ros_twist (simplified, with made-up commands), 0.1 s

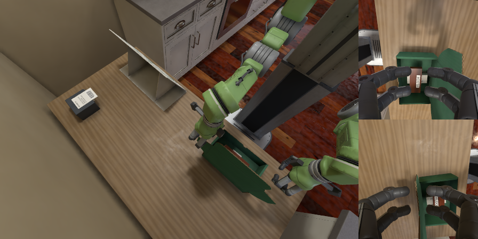R 549 -153 1036, 2 2 -100, -99 10 -1, 26, tips 18 -21 130, 18 21 130, -18 21 131, -18 -21 131. L 464 142 1019, 6 -6 -100, 100 3 6, 24, tips 18 21 129, 18 -19 129, -18 -19 129, -18 19 129. Base. Camera 766 -95 1625, -31 -27 -91, -70 72 2

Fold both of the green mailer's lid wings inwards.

right_twist: {linear: {x: 0.011, y: 0.015, z: -0.008}, angular: {x: -0.05, y: 0.02, z: 0.28}}
right_gripper: {position: 0.026}
right_thumb: {thumb_x: 0.000, thumb_y: 0.000, thumb_z: 0.000}
right_index: {index_x: 0.000, index_y: 0.000, index_z: 0.000}
right_middle: {middle_x: 0.000, middle_y: 0.000, middle_z: 0.000}
right_ring: {ring_x: 0.000, ring_y: 0.000, ring_z: 0.000}
left_twist: {linear: {x: 0.161, y: 0.061, z: 0.064}, angular: {x: 0.08, y: 0.07, z: -0.01}}
left_gripper: {position: 0.021}
left_thumb: {thumb_x: 0.000, thumb_y: 0.000, thumb_z: 0.000}
left_index: {index_x: 0.000, index_y: 0.000, index_z: 0.000}
left_middle: {middle_x: 0.000, middle_y: 0.000, middle_z: 0.000}
left_ring: {ring_x: 0.000, ring_y: 0.000, ring_z: 0.000}
cmd_vel: {linear: {x: 0.000, y: 0.000}, angular: {z: 0.00}}
